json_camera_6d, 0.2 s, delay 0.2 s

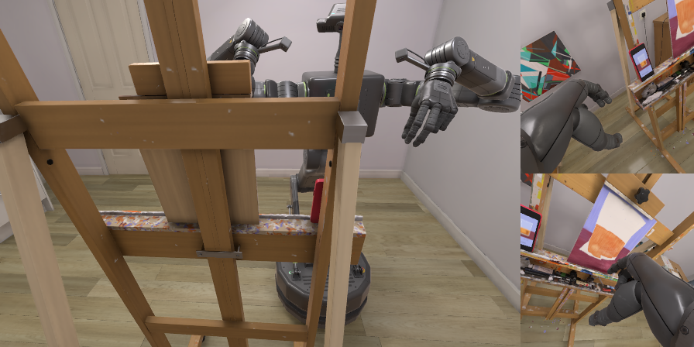R -45 -146 653, 2 95 31, -38 29 -88, 56, tips 15 -2 125, 15 95 126, 6 44 73, -10 40 65, -21 39 59. L 356 -88 612, -29 88 39, 29 -31 91, 58, tips 15 -10 124, 24 -81 126, 6 -84 125, -10 -40 66, -22 -39 60. Camera 1341, -3 -90 -44
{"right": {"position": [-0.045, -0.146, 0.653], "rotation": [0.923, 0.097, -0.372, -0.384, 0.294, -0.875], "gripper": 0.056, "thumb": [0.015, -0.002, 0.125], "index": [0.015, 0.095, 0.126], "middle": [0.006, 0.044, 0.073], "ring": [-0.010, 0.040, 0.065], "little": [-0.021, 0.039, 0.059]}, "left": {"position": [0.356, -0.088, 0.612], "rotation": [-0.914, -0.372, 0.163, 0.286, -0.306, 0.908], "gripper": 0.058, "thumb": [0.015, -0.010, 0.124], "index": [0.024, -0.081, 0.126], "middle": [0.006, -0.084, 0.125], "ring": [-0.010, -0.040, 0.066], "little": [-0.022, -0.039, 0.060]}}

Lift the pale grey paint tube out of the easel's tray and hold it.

{"right": {"position": [0.003, -0.075, 0.655], "rotation": [0.631, 0.092, -0.770, -0.776, 0.092, -0.624], "gripper": 0.061, "thumb": [0.015, -0.005, 0.124], "index": [0.015, 0.098, 0.125], "middle": [0.006, 0.044, 0.075], "ring": [-0.010, 0.040, 0.066], "little": [-0.021, 0.038, 0.060]}, "left": {"position": [0.391, -0.038, 0.655], "rotation": [-0.611, -0.678, 0.409, 0.493, 0.079, 0.867], "gripper": 0.036, "thumb": [0.015, -0.019, 0.124], "index": [0.024, -0.070, 0.126], "middle": [0.006, -0.071, 0.125], "ring": [-0.010, -0.040, 0.066], "little": [-0.021, -0.039, 0.060]}}
